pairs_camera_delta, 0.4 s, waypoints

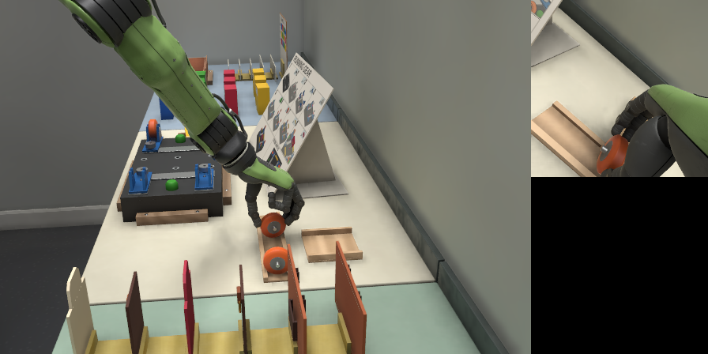R 14 80 1123, 4 92 38, 97 -12 19, 42, tips 15 17 125, 24 73 125, 6 75 125, -10 41 58. Base. Camera 566, -3 -92 -39

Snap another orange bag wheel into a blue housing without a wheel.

position x=+13 y=-71 z=-27 rotation rx=-3.7 ry=+9.6 rz=-4.8 grip=-15 thumb thumb_x=+0 thumb_y=+11 thumb_z=-2 index index_x=-1 index_y=-5 index_z=+0 middle middle_x=+0 middle_y=-5 middle_z=-1 ring ring_x=+0 ring_y=+1 ring_z=-2 | base forward=+0 left=+0 turn_left=+0.0
